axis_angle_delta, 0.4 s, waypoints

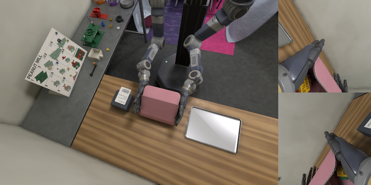R 664 -87 200, 56 82 7, 81 -53 -26, 29, tips 56 104 74, 26 143 97, 4 154 102, -18 145 97, -39 122 86. L 660 15 199, 57 -82 6, -80 -54 24, 30, tips 55 -104 74, 26 -143 96, 4 -154 102, -18 -145 97, -40 -123 84. Base. Camera 886 51 1008, -30 -25 -92, -33 93 -14

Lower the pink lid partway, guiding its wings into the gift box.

right position: -0.3 0.8 -0.5; rotation: 0.60 0.39 0.69 2.2; thumb: 0.0 0.1 0.0; index: 0.0 0.0 0.0; ring: 0.0 0.0 0.0; little: -0.6 -0.3 0.2
left position: -0.2 -1.1 -0.3; rotation: -0.69 0.22 -0.69 2.9; gripper: 3.0; thumb: 0.0 0.0 0.0; index: 0.0 0.0 0.0; middle: 0.0 0.1 0.0; ring: 0.0 0.1 0.1; little: -0.6 0.7 0.7
base: 0.0 0.0 0.0
